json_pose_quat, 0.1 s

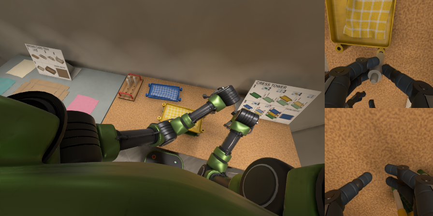R 436 -375 163, 0 0 -100, -82 57 0, 21, tips 0 -20 145, 12 18 146, -12 18 147. L 482 -219 233, -8 1 -100, 99 -9 -8, 6, tips 0 12 144, 12 -8 146, -12 -15 145. Base. Camera 96 12 870, 45 10 -89, 22 -97 0
{"right": {"position": [0.436, -0.375, 0.163], "rotation": [0.000, 0.462, -0.887, -0.002], "gripper": 0.021, "thumb": [0.000, -0.020, 0.145], "index": [0.012, 0.018, 0.146], "middle": [-0.012, 0.018, 0.147]}, "left": {"position": [0.482, -0.219, 0.233], "rotation": [0.031, -0.737, -0.675, 0.026], "gripper": 0.006, "thumb": [0.000, 0.012, 0.144], "index": [0.012, -0.008, 0.146], "middle": [-0.012, -0.015, 0.145]}, "base": [0.000, 0.000, 0.000]}

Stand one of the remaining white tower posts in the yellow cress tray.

{"right": {"middle": [-0.012, 0.019, 0.147]}, "left": {"position": [0.482, -0.219, 0.231], "rotation": [0.030, -0.736, -0.675, 0.026], "gripper": 0.000, "thumb": [0.000, -0.014, 0.130], "index": [0.012, 0.011, 0.136], "middle": [-0.012, 0.014, 0.129]}}
